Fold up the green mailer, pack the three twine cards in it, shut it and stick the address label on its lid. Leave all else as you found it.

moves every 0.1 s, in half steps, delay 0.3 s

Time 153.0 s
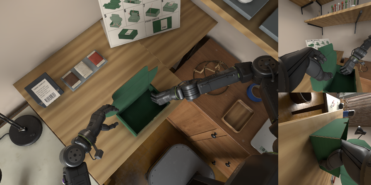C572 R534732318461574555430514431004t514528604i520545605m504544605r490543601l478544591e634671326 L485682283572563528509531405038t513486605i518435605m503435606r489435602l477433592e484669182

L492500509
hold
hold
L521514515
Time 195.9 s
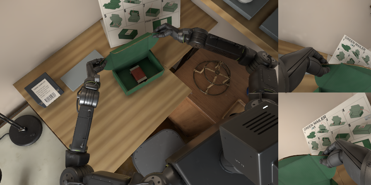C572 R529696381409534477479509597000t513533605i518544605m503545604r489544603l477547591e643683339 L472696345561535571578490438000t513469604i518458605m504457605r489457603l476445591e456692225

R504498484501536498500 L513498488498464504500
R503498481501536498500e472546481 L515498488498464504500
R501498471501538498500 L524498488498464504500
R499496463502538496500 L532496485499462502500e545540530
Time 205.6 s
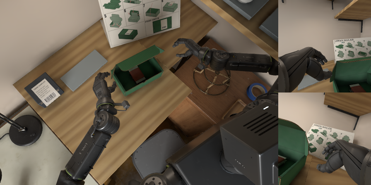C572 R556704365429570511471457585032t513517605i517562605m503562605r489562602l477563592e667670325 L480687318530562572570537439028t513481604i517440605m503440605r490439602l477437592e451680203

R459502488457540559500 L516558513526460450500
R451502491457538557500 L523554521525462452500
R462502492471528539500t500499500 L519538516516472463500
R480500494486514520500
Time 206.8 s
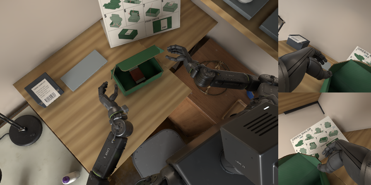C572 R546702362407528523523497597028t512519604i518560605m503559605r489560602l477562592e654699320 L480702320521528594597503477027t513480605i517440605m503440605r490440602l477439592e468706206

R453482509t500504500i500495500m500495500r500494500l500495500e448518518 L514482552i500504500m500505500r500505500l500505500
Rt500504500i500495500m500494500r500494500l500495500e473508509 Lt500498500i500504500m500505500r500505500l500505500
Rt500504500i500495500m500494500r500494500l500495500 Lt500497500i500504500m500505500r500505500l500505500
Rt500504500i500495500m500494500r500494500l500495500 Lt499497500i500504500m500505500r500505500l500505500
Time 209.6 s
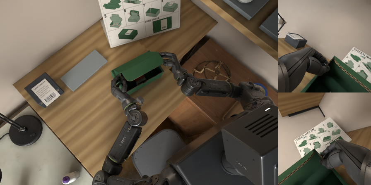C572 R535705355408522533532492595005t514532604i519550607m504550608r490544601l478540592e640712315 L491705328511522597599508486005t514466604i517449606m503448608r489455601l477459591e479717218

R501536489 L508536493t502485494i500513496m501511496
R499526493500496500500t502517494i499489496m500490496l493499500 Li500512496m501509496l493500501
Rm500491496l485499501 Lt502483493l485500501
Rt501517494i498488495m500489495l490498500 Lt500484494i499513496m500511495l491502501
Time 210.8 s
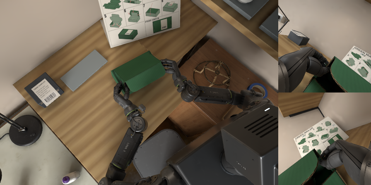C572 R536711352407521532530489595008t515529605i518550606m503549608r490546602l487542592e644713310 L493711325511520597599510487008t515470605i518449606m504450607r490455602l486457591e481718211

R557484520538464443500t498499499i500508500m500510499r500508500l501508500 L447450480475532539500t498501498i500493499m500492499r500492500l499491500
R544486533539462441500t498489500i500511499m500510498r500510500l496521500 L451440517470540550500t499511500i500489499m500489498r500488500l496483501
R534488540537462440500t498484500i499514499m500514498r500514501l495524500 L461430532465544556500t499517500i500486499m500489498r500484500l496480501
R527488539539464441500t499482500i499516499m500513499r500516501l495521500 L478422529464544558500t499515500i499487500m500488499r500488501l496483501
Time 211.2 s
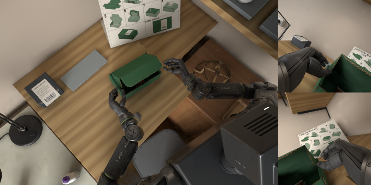C572 R546709349409534524516475596014t515525604i518552606m503551607r490549602l485545592e656701315 L488708314515525596597515481014t514474605i518447606m504447607r490452602l484455591e473710201

R521486538539464441500t499481500i500517500m500516500r500518500l497515499 L502410530464544558500t499509500l497487499
R517488538539464441500i500513500m500515500l498511498 L526404538465546559500r500493500l497492499
R509488539539464441500t500493500r500511499 L548410551464546558500t500501500i500499500
R503492538539464441500t500499500l499505498 L566424565464546558500e469434626
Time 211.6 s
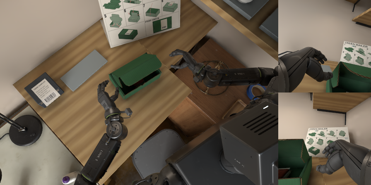C572 R553708356424563516477452585049t513508605i518570605m503568605r490567603l479570592e665676325 L481696319526553581578539450046t513490604i518431605m504432605r490434603l480433592e454686205

R494494533539464441500l499504499 L584448577465546556500e489440654
R487494529539464441500 L599466582465546556500
R481494528542462440500l500501500 L613482587469542552500
R475496527540462440500 L613490582472536546500
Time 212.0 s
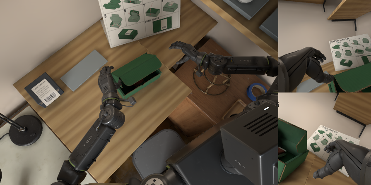C572 R555707363447583519443449564070t512498605i518580605m503581605r490580602l477579590e664668329 L489682327522577560546546424050t513492604i517429606m504429605r490429602l477427591e448674225

R469498529540462440500 L584494556482524531500
R468498528537464445500 L545496525
R475498519527474460500l500501500 L516498504
hold
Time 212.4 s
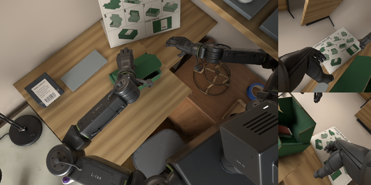C572 R552707370473591531415462537070t512498605i518580605m503581605r490581602l477581589e656668336 L506680342509591541513539409050t513492604i517429606m504429605r490429602l477427591e454667252

hold
hold
hold
hold
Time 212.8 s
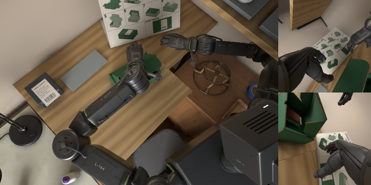C572 R549707374488590541405478520070t512498605i518580605m503581605r490581602l477581589e650668340 L510680344507592538508538408050t513492604i517429606m504429605r490429602l477427591e455666254

R499498497
hold
hold
R500498496
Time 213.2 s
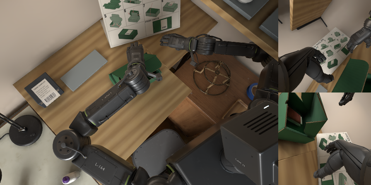C572 R549707374488590542405478520070t512498605i518580605m503581605r490581602l477581590e650669340 L510680344507592538508538408050t513492604i517429606m504429605r490429602l477427591e455667254

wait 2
L501512480500498500500
R496498500500498500500 L504526462500496500500
R469494511490478497500 L504536448500494500500e489518469
R441488524482458495500 L508538446500494500500
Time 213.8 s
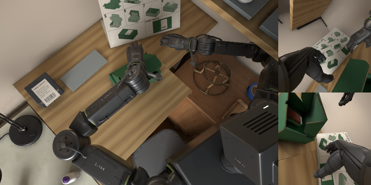C572 R549707373488590542405478520070t512498605i518580605m503581605r490581602l477581590e650669340 L510680344507592538508538408050t513492604i517429606m504429605r490429602l477427591e455667254

R416484529475442496500 L507544456
R403484522472438497500 L510552467
R393488511472436497500 L512556477
R386494494472438497500 L514554478
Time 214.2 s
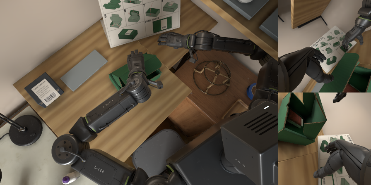C572 R543707376485593533402481507070t512498605i518580605m503581605r490581602l477581590e642667344 L511686336505592539512538408050t513492604i517429606m504429605r490429602l477427591e453671249

R378506476474440498500 L512554481
R372518461476446499500 L509554482
R372532448479450498500 L506540488t500502500
R382548440481456497500
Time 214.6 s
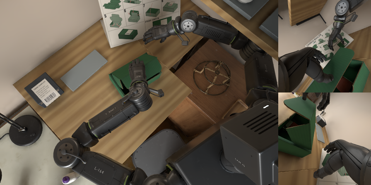C572 R527705378479597513404483477070t512498605i518580605m503581605r490581602l477581590e625669350 L513694332505592539512538408049t513491604i517429606m504429605r490429602l477427591e454675247

R406574434487470498500e368526464
R433592437e414536467
R466574458500496500500 Le497494501
R489538478
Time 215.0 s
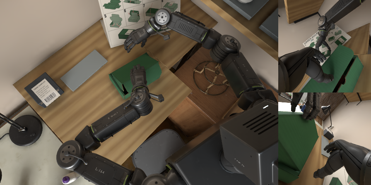C572 R502712368480598489417478449070t512498605i518580605m503581605r490581602l477581590e589674347 L514701330505592538512538408050t513492604i517429606m504429605r490429602l477427591e455680245

R499510493 Lt498501501
hold
hold
Lt499500500
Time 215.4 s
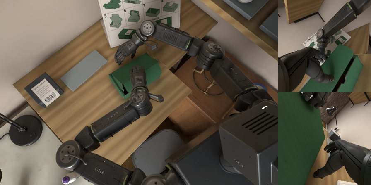C572 R495723361481597487419477446070t512498605i518580605m503581605r490581602l477581590e584678344 L514701330505592538512538408051t513493604i517429606m504429605r490429602l477427591e454679245

hold
R504498500 Lt499499499
hold
hold
hold
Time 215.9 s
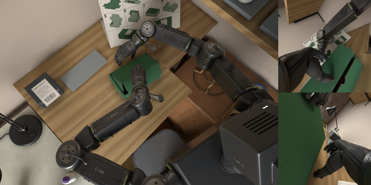C572 R495723361481597488419477446070t512498605i518580605m503581605r490581602l477581590e585678344 L514701330505592538512537408051t513493605i517429606m504429605r490429602l477427591e454679245

hold
R511502488 Lt499499500
R517504480 L500502500502502501500
R517504480 L500512504509514500500
L498522508516526499500t499499500
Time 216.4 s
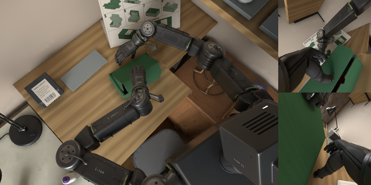C572 R496723361481597488419477446070t512498605i518580605m503581605r490581602l477581590e585678344 L514701330505592538512537408051t513493604i517429606m504429605r490429602l477427591e454679245

L495522509519530498500
L495516506517528497500t500498500i500501500
L497508505514524498500t499497500
L498506504514524498500
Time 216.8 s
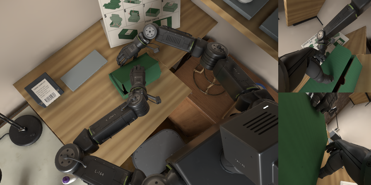C572 R498724359481597488419477446070t512498605i517580605m503581605r490581602l477581590e589679345 L514704331510589544502544410052t513494604i517428605m504429605r490429602l477427591e453680240

Ri501501500 L500506504513524497500t498496500
L500504504513524497500i501502500
L499504506510522498500
L499504506510522498500t498495500
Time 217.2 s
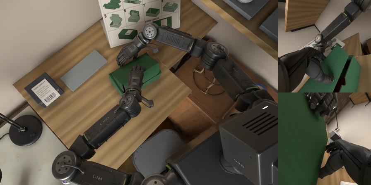C572 R498724359481597488419477446070t512498605i517580605m503581605r490581602l477581590e589679345 L513705332517586548491550414052t513494604i517428605m504429605r490429602l477427591e452680236

L499504506508524497500
L499502506508522497500t497495500
L498502504505516498500t497494500i501502500
Lt496494500
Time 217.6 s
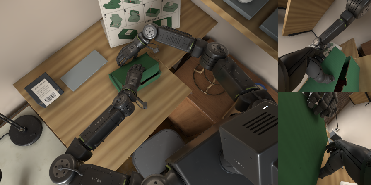C572 R498724359481597488419477446070t512498605i517580605m503581605r490581602l477581590e589679345 L513705333526582550479556420052t514494604i518429605m504429605r490429602l477427591e451678233

L502500501
hold
Ri501501500 Lt495495499i500503500
L504502500503502499500t495494499
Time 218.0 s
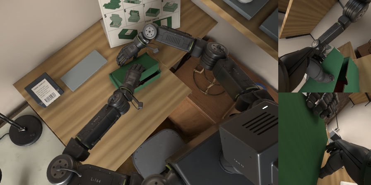C572 R498724359481597488419477446070t512498605i517580605m503581605r490581602l477581590e589679345 L513706334530581550474558422051t514493605i518429605m504429605r490429602l477427591e450676233

L505512498505510498500
L507522495508518497500
L509528491511514497500
L511528488509502496500t496495500
L512520486503484499500t496495500
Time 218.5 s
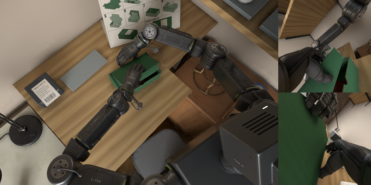C572 R498724359481597488419477446070t512498605i517581605m503581605r490581602l477581590e589679345 L513707333533580551472560425050t513492604i517429605m504429605r490429602l477427591e450677233

R504500497500500500500i501501500 L512510486494470504500i501504500
L511500488487462507500
L509498487485460508500e520534508
L509496487485460508500t498497500
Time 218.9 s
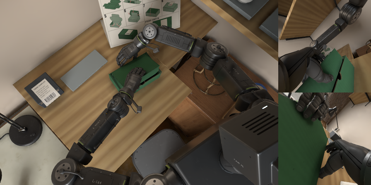C572 R498724359481597488419477446070t512498605i518581605m503581605r490581602l477581590e589679345 L514710332533578554475562426050t512491604i518428605m504429605r490429602l477427591e452683230

R501498498i501499500 L507496486485460508500i500506500
L507496486484460510500t502503500i499506500
L507498486482462509500t503504500
Ri499500500 L510510485481474506500t503504500i499506500
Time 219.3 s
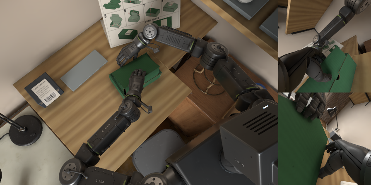C572 R498724359481597487419477446070t512498605i518582605m503581605r490581602l477581590e589679345 L515710329515584552493554416046t509488604i519428605m504429605r490429602l477427591e456692231

Ri499500500 L510524485479486502500i499507500
L509536487479496501500
L508540488479500501500
L507542490482502500500
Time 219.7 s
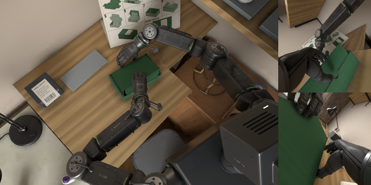C572 R498724359481597488419477446070t512498605i518581605m503581605r490581602l477581590e589679345 L516711327504589546506546411050t512491604i518429605m504429605r490429602l477427591e460695235

L506538492487502500500
L503528495m500501500
L502514496496500500500i500501500
Lm500503500
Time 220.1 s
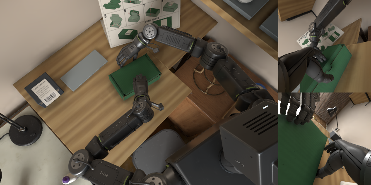C572 R498724359481597488419477446070t512498605i518581605m503581605r490581602l477581590e589679345 L517719325504594535507534406049t513492604i517433605m504428605r490429602l477427591e461696237

Li500497500
Li500496500
Lm500505499
hold
R503492499t500502500i500497500m500498500r500496500l500497501 L499494497t500497500i500503500m500504500r500503500l500504500
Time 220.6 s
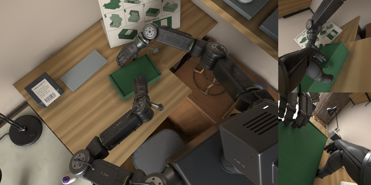C572 R498724359481597488419477446070t512498605i518581605m503581605r490581602l477581590e589679345 L517720325503594533507533406049t513492604i517433605m503427605r490429602l477427591e461697237

R502452510t500504500i500495500m500495500r500494500l500495502 L489458495502496501500t500495500i500505500m500508500r500505500l500506500e486478506
R510410521499502502500i500495500l500495502 L471422490507490504500i500505500m500505500e474464502
R545398521495510509500t500503500i500495500m500495500r500494500l499495501 L437416479511486505500t500496500i500505500m500505500r500505500l500505500e461452471
R590418512492518516500t500503500i500495500m500495500r500495500l499495500 L402438468511484505500t500499500i500501500m500501500r500504500e455450430
R630450501487524520500t500503500i500495500m500495500r500495500 L378460462511484505500t500496500i500502500m500501500e453444399
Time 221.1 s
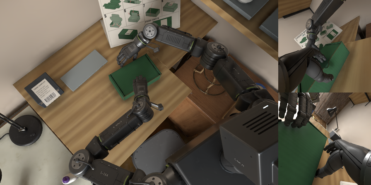C572 R498722359481597488419477446066t513500605i518578605m503579605r490578602l478576591e589679345 L516719325503594533507533406045t513490604i517433605m503431605r490431602l477431592e461696237

R642474494487522520500t500503500i500495500m500495500r500495500l500497499 L370474460511486505500t500499500m500502500e460440385
R606490491491514513500t500503500i500495500m500495500r500495500l500495500 L365480460511486505500t500497500i500502500m500501500e470438383
R555496494t500504500i500495500m500495500r500495500l500494500 L364486459511486505500t500491499i500506500m500503500e480436386
R515500497i500495500m500495500r500495500l500494500 L361488460511486505500t500498500i500501500m500500501
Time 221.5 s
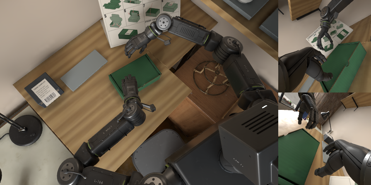C572 R513707362471595486416468456055t513504605i518571605m503572605r490571602l477570592e615676349 L498706320497592540515540409037t513485605i517437605m503435605r490436602l477436592e452685223

Rt500504500i500495500m500495500r500495500l500495500 L359490459512486504500t500501500i500499500m500501500
Rt500504500i500495500m500495500r500495500l500495500 L362490458511484505500
Rt500504500i500495500m500494500r500495500l500495500 L366490459511482505500
Rt500505500i500495500m500494500r500495500l500495500 L368488459512482506500
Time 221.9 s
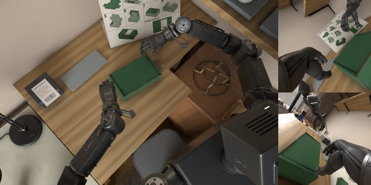C572 R522706361466593485416463461045t513508605i518565605m503566606r490564602l477563592e623677348 L474704313491589545521546414029t513480604i517440605m504437605r490436602l477436592e449673203

Rt500505500i500495500m500494500r500496500l500495500 L366490459512482506500
Rt500505500i500495500m500494500r500496500l500495500 L364492459512482506500
Rt500506500i500495500m500494500r500496500l500495500 L364494459512482506500
Rt500506500i500495500m500494500r500496500l500495500 L365496460512482506500
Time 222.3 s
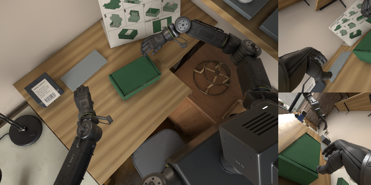C572 R523706361466593485416463461033t513513605i518559605m503559606r490558602l477557592e623677348 L450702307484585550528552419033t513483604i517438605m504437605r490436602l477436592e451665191

Rt500506500i500495500m500494500r500496500 L373496462512484506500
Rt500506500i500495500m500495500r500496500 L413496471509488505500
Rt500506500i500495500r500496500 L458498485
Rt500506500i500497500r500496500
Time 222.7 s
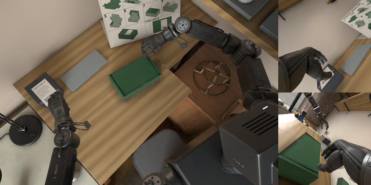C572 R522706361466593485416463461020t513520605i518553605m503552606r490553602l476551592e623677348 L426701300476581554534559427033t513483604i517438605m504437605r490436602l477436592e452661187

Rt500506500 L501498498
Rt500504499i500498499m500499499
Rt501509497i500496498m500498498
Rt500502500i500501500m501500500
